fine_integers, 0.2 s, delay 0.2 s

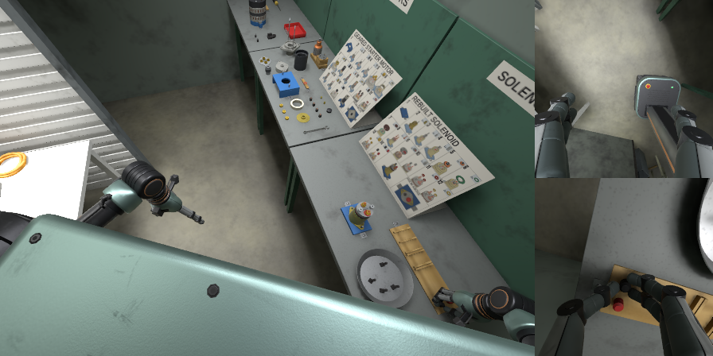R 262 -546 823, 2 2 -100, 62 79 3, 10, tips 0 -14 145, 12 12 147, -12 13 147. L 293 359 980, 0 0 -100, 0 -100 0, 126, tips 0 75 145, 12 -74 147, -12 -74 147. Base. Camera 116 16 1660, 49 12 -86, 25 -97 0
26226,-54565,82294,10235,29615,428,990,0,-1449,14515,1152,1237,14673,-1152,1265,14677,29252,35856,97970,-31398,-33,-29,12610,0,7514,14545,1151,-7408,14653,-1152,-7408,14653,0,0,0

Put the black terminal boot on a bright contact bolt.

26261,-54496,82220,10242,29612,464,0,0,-827,14368,1151,663,14528,-1151,762,14544,29279,35843,97972,-31399,-31,-28,12610,0,7515,14544,1152,-7410,14652,-1151,-7410,14652,-6,-1,1
